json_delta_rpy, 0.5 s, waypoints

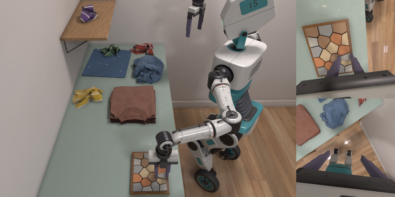R 369 -28 374, 0 0 -100, 0 -100 0, 128. L 25 739 37, 0 0 -100, -76 -65 0, 39. Base. Camera -306 1242 1060, 47 -57 -67, -77 -64 0

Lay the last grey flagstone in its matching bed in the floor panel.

{"right": {"position": {"x": 0.0, "y": -0.1, "z": 0.1}}, "left": {"position": {"x": -0.4, "y": 0.1, "z": -3.0}, "grip": 0.23}}
